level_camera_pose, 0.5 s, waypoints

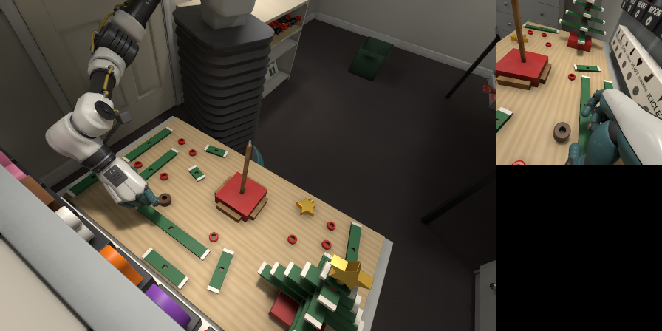R -193 565 352, 28 93 25, 66 0 -75, 28, tips 16 17 107, 16 76 108, 6 44 74, -10 41 66, -22 39 60. Base. Camera 637, 8 77 64, 99 -11 0
R452641338528593525566500425028t500500500i500500500m500500500r500500500l500500500 B500500500

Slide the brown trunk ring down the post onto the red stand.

R457653341527593524566500425027m500500499r500499500
